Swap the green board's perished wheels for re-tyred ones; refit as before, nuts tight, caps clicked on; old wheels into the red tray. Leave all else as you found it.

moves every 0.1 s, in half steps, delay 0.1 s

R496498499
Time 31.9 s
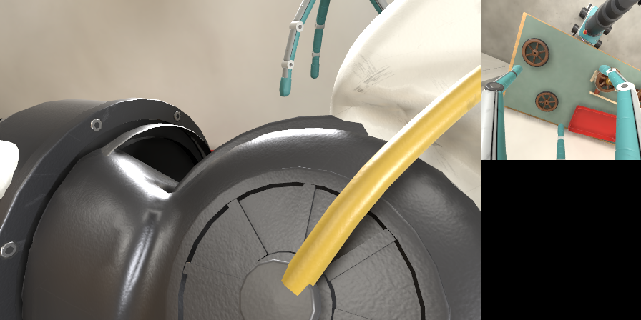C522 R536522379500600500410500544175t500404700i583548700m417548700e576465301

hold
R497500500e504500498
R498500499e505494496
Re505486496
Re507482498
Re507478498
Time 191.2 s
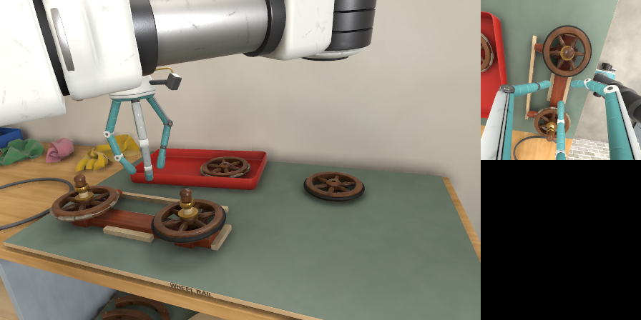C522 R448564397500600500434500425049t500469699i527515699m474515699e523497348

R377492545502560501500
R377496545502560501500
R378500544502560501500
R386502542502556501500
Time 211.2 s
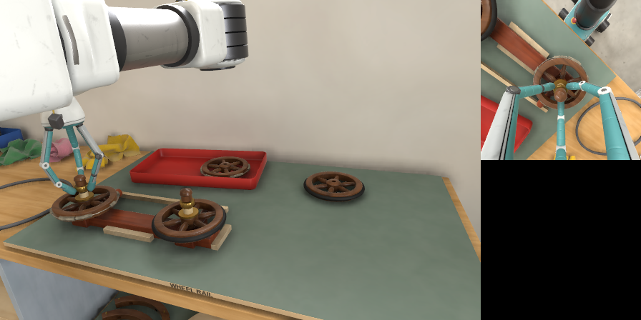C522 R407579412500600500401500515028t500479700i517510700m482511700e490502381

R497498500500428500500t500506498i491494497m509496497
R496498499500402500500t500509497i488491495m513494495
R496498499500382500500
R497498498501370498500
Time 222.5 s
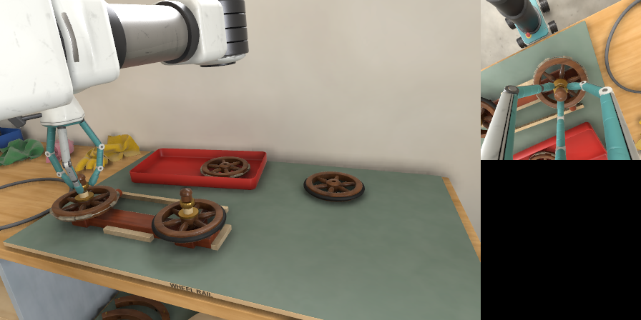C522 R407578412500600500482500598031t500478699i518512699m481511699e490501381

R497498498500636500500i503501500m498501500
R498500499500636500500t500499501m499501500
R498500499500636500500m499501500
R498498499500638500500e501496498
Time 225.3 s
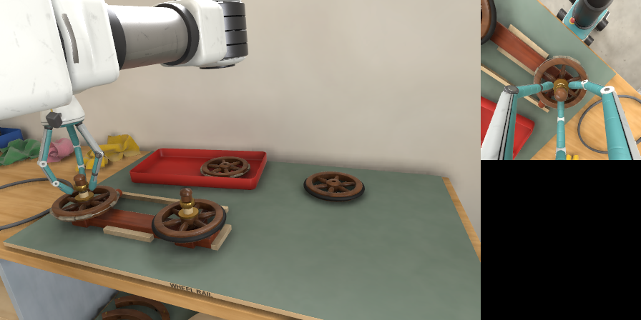C522 R407578412500600499402500520037t500475700i522513700m478513699e490502381

R497498498500496500500t500506500i496497500m504498500
R497498498500490500500i496497500
R497498498500482500500t500506500i495498500m504498500
R498498499500472500500t500501500i495498500m504498500
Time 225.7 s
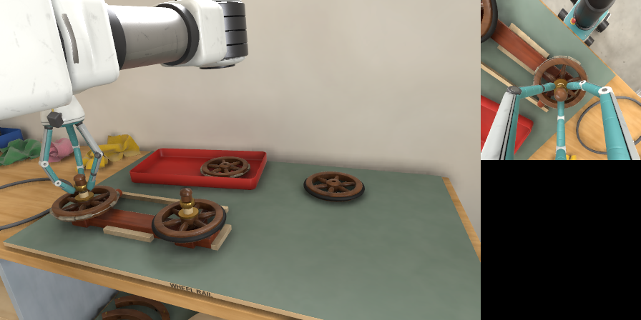C522 R407578412500600499401500516029t500480700i518510700m482511699e490502381

R497498500500450500500i499500500m504497500
R497498500500426500500t500507498i494495498m506497498
R497500498500400500500t500513496i488491495m512494496
R497498498500382500500t500514495i485488493m514494494
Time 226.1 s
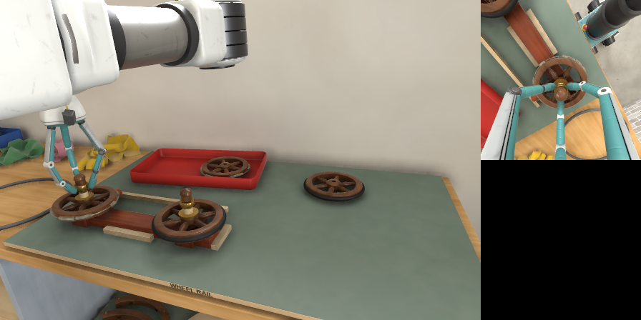C522 R407578412500600499402500481025t500481700i516511700m483509699e490502381

R497498498501370498500t500511496i489490495m512496496
R497498498501366498500t500510497
R497498498500366500500
R497498498500366500500t500511497i489490496m513495496e504494498
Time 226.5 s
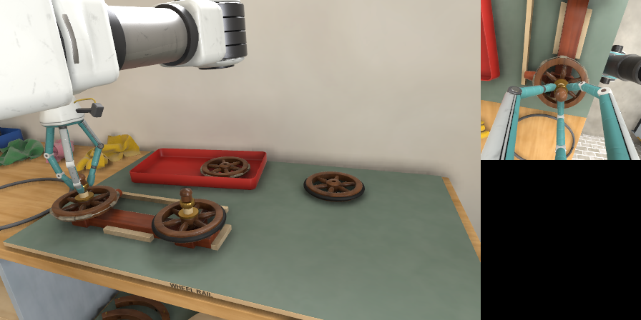C522 R407578412501600500446500416024t500482699i516510699m484509699e489502381

R498498499500366500500
R498496499500364500500t500512497i488489495
R497498498500364500500t500513496i486488494m515494495
R498498499500366500500t500514495i484487493m517493494
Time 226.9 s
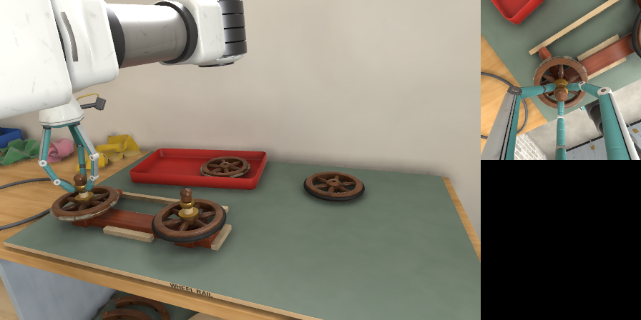C522 R407578412501600500529500404024t500482699i516510699m484509699e489501381

R498498499500366500500i484486493
R498496499500366500500t500514496
R498496499500364500500
R498498499500364500500
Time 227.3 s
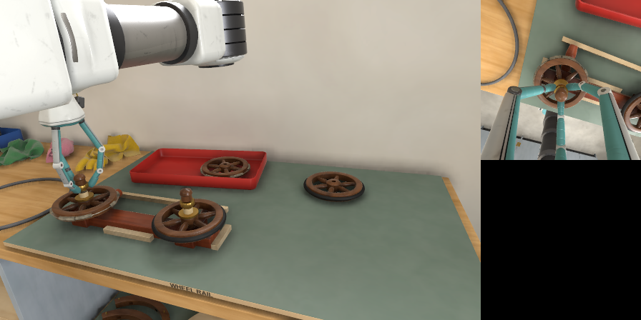C522 R407578412500600500591500458024t500482699i516510699m484509699e489501381

R498498499500366500500
R498498499500366500500
R498496499500366500500
R498496499500364500500e508494496
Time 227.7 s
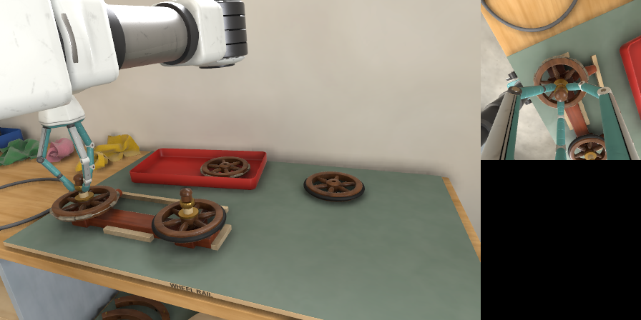C522 R407578412500600500591500541024t500482699i516509699m484509699e489501381

R497498500500364500500
R497498500500366500500
R497498500500366500500
R497496500500366500500
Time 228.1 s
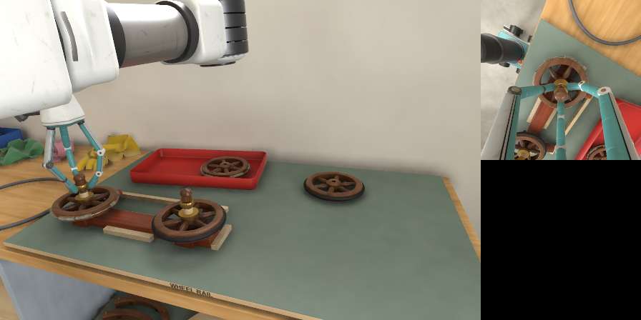C522 R407578412500600500529500596024t500482699i516509699m484509699e490501381

R496496499500364500500
R496498499500368500500
R496498499500386500500
R497498498500410500500
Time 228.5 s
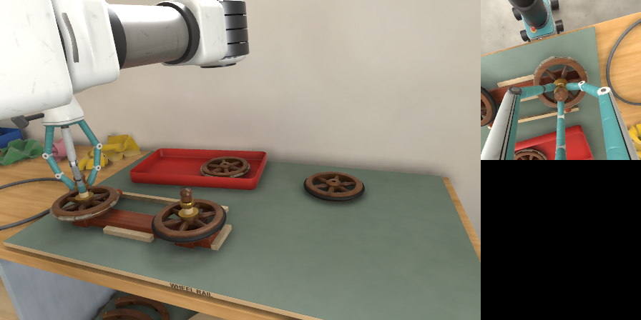C522 R407578412499600500448500585024t500482699i516509699m484509699e490501381

R497498498500444500500
hold
hold
Rt500510497i490489495m511496496
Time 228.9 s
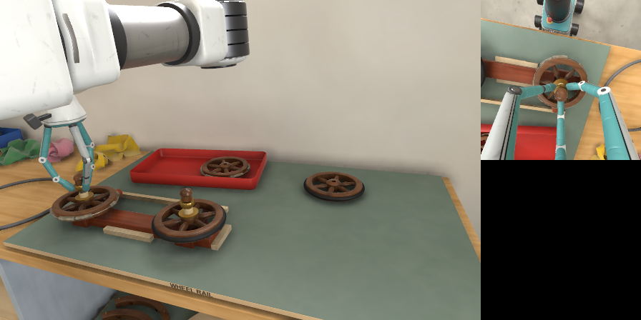C522 R407578412499600500423500564024t500482699i516509699m484509699e490501381

hold
Rt500507498i492492497m509497497
R496498499500502500500t500503499i497497499m503499499
R496496499500504500500t500499500i500501500m499500500
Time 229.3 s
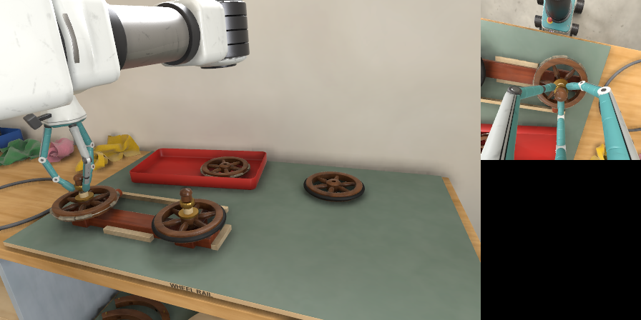C522 R407578412499600500423500564025t500482699i517509699m484510699e490501381

Rt500499500i501501500
R497496498t500499500i501501500m499501500
R497484498t500498500i502501500m498501500
R498472499t500495500i504502500m496503500
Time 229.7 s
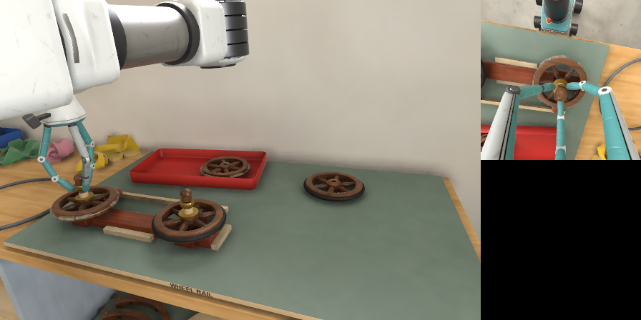C522 R407578412499600500424500565029t500479700i518510699m482510699e490501381

R498474499
hold
hold
hold
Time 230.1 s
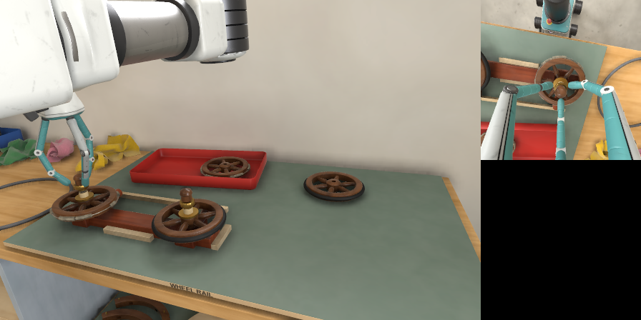C522 R407574412499600500424500565038t500474700i522512699m478513699e490500381

Rt500503500i498499500m501499500
Rt500509500i493496500m506496500
Rt500511500i491495500m509494500
Rt500504499i495497499m505497499
Rt500501500i499499500m500500501
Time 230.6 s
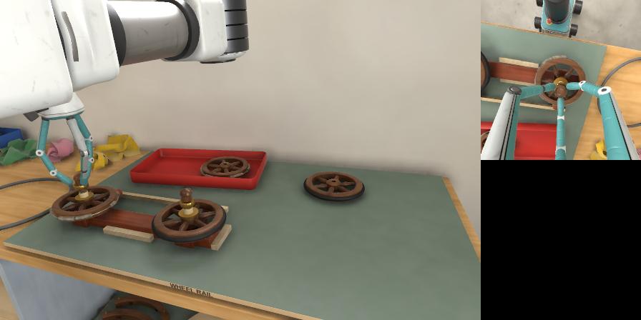C522 R407574412499600500424500565023t500483700i516509700m484509699e490499381

Rt500502500i498499500m501500500
Rt500508499i492495498m508496498
Rt500512496i485492495m515491495
R497496500t500512496i485492494m514492495
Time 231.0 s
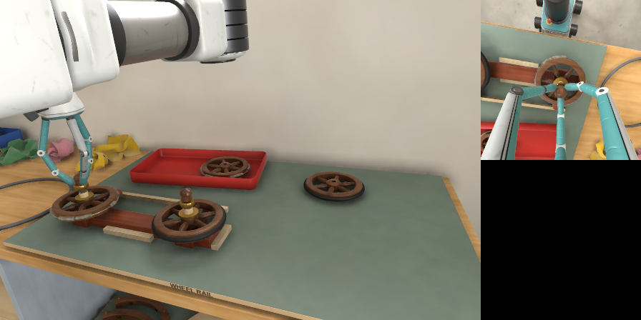C522 R407574412499600500424500565018t500485700i513508699m486508699e490499381

R497480500t500508497i489494495m510494496
R501464498501506498500
R526456495501530498500t500509497i488493496m511493496
R557462490498560499500i488493495m512492495e551472465
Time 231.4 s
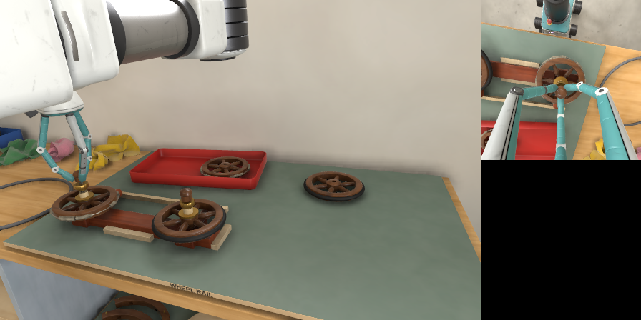C522 R407571412499600500425499566016t500486699i512507699m486508699e490498381

R595474486500592500500e580480443
R618484483500610500500t500508497i490494496m511493496
R627496480500620500500i489493496m512493496
R629500481497622500500t500510497i487492495m514492495
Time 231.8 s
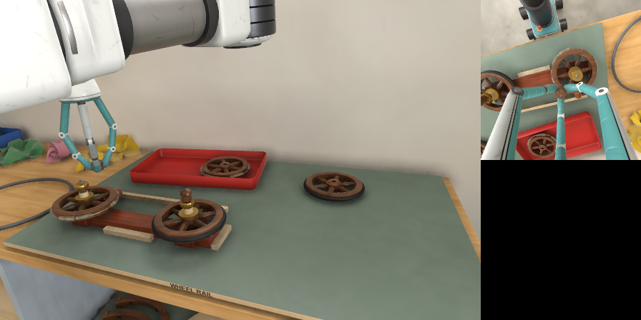C522 R422566410500600501466499594016t500486699i512507699m486508699e502494372

R629504481498622499500t500511496i485491494m515491494
R629508481498622499500t500512496m516491494
R627512480498622499500e573504399
R626516482500624500500e561502401
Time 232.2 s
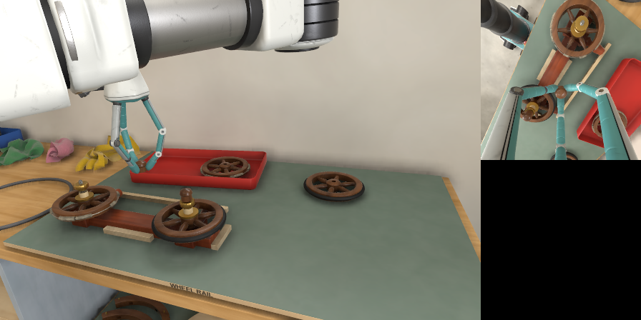C522 R446567407499600500542500591016t500487698i512507699m487508699e519495355

R628520483500624497500
R626526482500622497500
R626534482500622497500
R622538484501622498500
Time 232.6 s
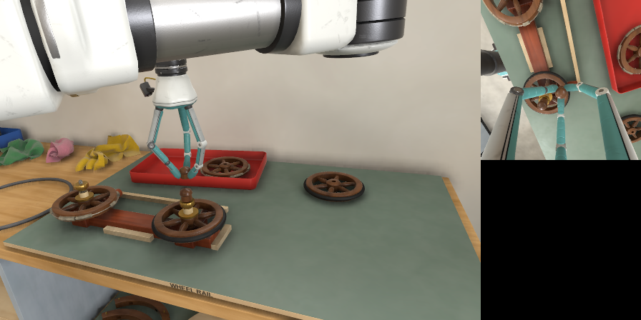C522 R470571404500600500594500535015t500487698i512507699m487508699e529496337

R619546484501622498500
R613556482501622498500
R602570484501620498500e516522442
R587580487501616498500
